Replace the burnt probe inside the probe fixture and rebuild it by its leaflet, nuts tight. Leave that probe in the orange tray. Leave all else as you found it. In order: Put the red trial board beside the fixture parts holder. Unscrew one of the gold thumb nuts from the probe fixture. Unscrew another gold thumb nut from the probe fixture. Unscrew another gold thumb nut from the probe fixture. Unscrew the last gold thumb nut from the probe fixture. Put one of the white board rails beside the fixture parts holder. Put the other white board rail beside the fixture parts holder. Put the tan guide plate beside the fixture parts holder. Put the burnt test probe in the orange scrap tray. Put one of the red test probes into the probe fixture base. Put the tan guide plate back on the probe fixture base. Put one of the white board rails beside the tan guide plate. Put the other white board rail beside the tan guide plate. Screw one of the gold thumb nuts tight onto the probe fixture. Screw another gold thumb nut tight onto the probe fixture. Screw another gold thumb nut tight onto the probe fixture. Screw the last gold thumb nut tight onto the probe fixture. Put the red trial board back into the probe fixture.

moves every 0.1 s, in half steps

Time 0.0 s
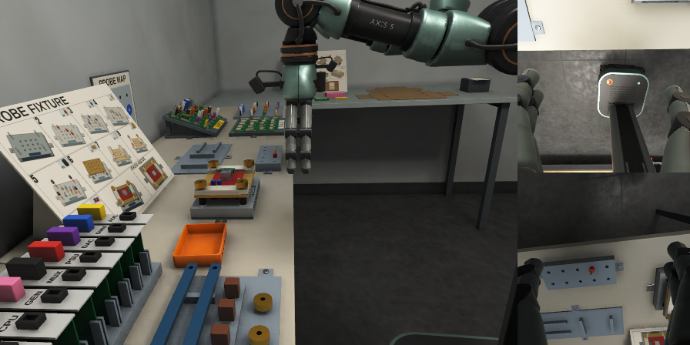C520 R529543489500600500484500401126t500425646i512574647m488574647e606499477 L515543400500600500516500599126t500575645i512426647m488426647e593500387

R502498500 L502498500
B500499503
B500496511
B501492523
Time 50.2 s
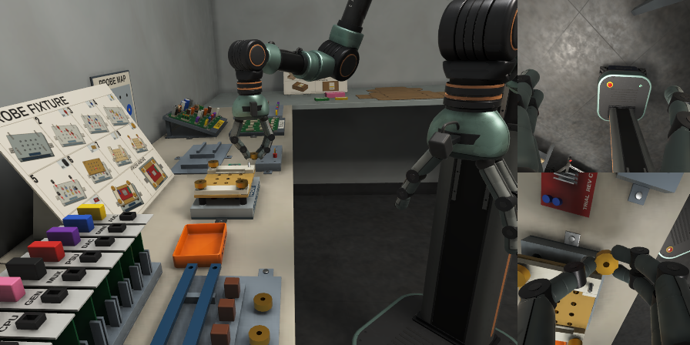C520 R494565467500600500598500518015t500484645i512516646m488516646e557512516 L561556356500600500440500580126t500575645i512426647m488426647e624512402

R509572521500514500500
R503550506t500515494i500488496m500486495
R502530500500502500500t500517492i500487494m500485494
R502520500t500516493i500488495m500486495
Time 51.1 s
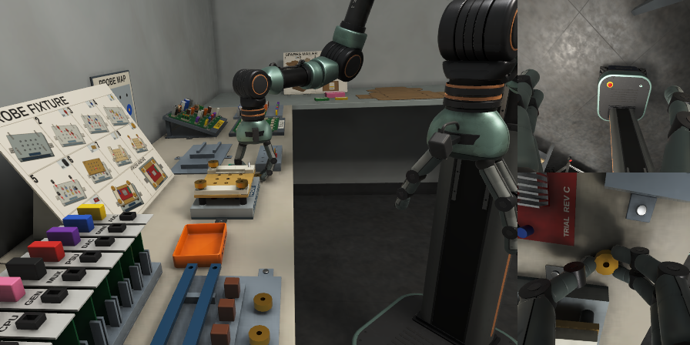C520 R495580470500600500599500511015t500484645i512516646m488516646e559513516 L561556356500600500440500580126t500575645i512426647m488426647e624512402

Rt500511496i500492497m500490497
R502498500t500504499i500497499m500497499
Rt500499500i500501500m500501500
Rt500498500i500502500m500502500
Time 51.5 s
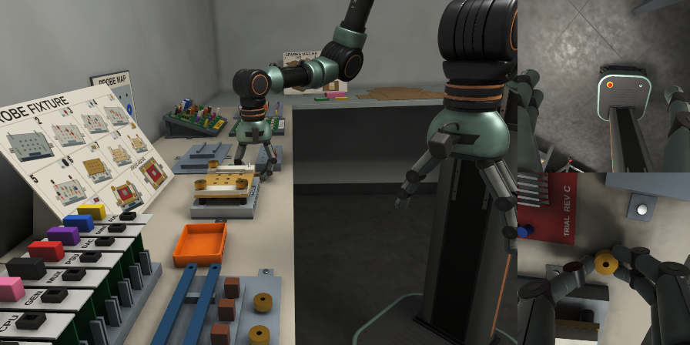C520 R494580470500600500599500511017t500483645i512516646m488517647e559513516 L561556356500600500440500580126t500575645i512426647m488426647e624512402

Rt500497500i500503500m500503500
Rt500496500i500504500m500504500
R502496500t500495500i500505500m500505500
R502482500
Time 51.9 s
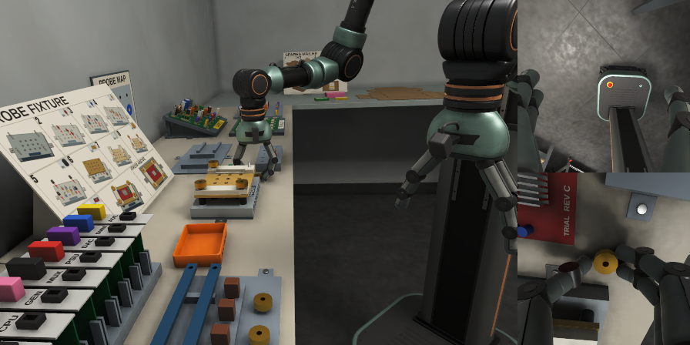C520 R495579470500600500599500511026t500478645i512521646m488522647e559513516 L561556356500600500440500580126t500575645i512426647m488426647e624512402

R502464500500502500500m500502500
R500438500500514500500
R496422499500532500500
R489428495500564500500
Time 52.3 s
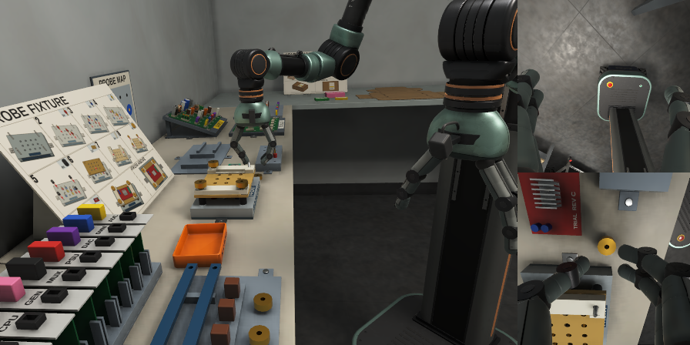C520 R494566470500600500600500494029t500476645i512523646m488523647e557512519 L561556356500600500440500580126t500575645i512426647m488426647e624512402

R487446492500594500500
R485464492500610500500
R485474490500616500500
R483482490500618500500
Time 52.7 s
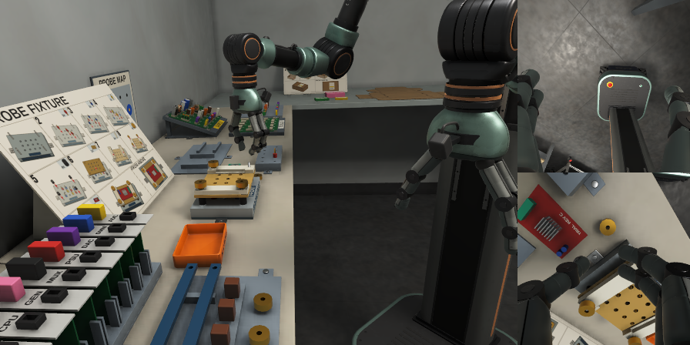C520 R490559468500600500565500424029t500476645i512523646m488523647e553511517 L561556356500600500440500580126t500575645i512426647m488426647e624512402

R485488490500616498500
R483490490500618500500
R485492490500616500500
R483492490500618500500
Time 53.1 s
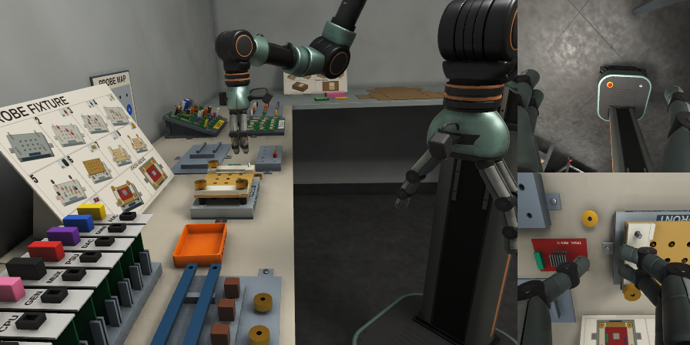C520 R486558466500600500484500401029t500476645i512523646m488523647e549510514 L561556356500600500440500580126t500575645i512426647m488426647e624512402

R483494492500618500500
R483494492500618500500
R485494492500618500500
R485492490500614500500
